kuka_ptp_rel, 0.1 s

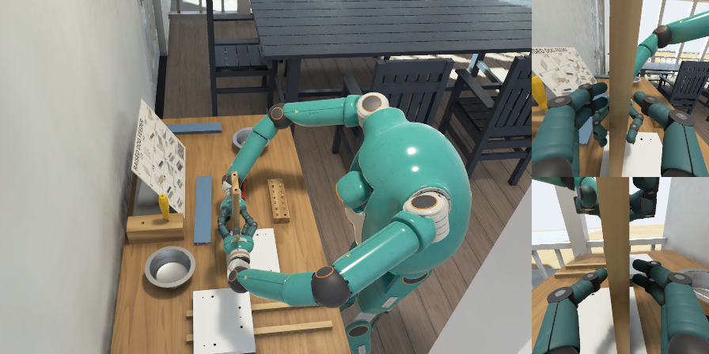R joints 79 41 -109 64 38 63 128, 513 -8 128, 1 100 -1, 100 -1 1, 34, tips 0 -27 146, 12 25 147, -12 25 147. L joints 85 51 -102 78 33 55 136, 511 8 218, -1 -100 0, -100 1 0, 36, tips 0 27 145, 12 -26 147, -12 -25 146. Torso joints 474. Base. Camera 568 958 1283, -11 -72 -68, -99 12 4

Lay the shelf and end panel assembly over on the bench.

R: GRIP(24.4)
R: SET_thumb({thumb_x 0.0, thumb_y 1.4, thumb_z 0.0})
R: SET_index({index_x 0.0, index_y -1.5, index_z 0.0})
R: SET_middle({middle_x 0.0, middle_y -1.5, middle_z 0.0})
L: GRIP(27.7)
L: SET_thumb({thumb_x 0.0, thumb_y -1.1, thumb_z 0.0})
L: SET_index({index_x 0.0, index_y 1.3, index_z 0.0})
L: SET_middle({middle_x 0.0, middle_y 1.2, middle_z 0.0})
